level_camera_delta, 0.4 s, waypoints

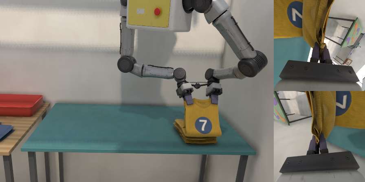R 463 449 1336, -5 78 -63, -15 61 78, 7. L 316 449 1306, 29 77 -56, 15 -62 -77, 8. Base. Camera 668, 1 29 96, 100 -5 0

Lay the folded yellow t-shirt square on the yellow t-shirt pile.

R482585598457500491499 L482585597457501491498 B500500500
